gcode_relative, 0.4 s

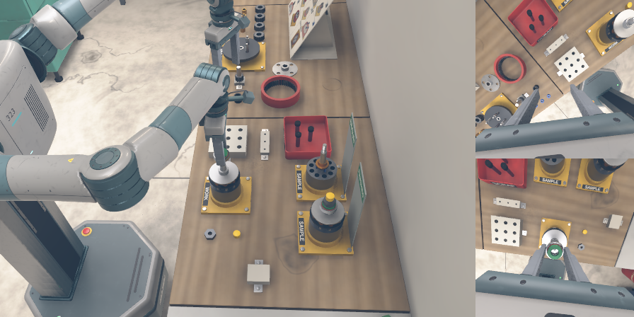R 638 -14 203, 0 0 -100, 0 -100 0, 45. L 638 306 251, 0 0 -100, -51 -86 0, 80. Base. Camera 783 -798 1094, -8 65 -76, 100 5 -6

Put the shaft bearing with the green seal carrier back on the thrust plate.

T1 G91 G1 X0.2 Y-0.7 Z-18.8 A0.0 B0.0 C0.0 S35.1
T2 G91 G1 X0.0 Y-0.6 Z0.2
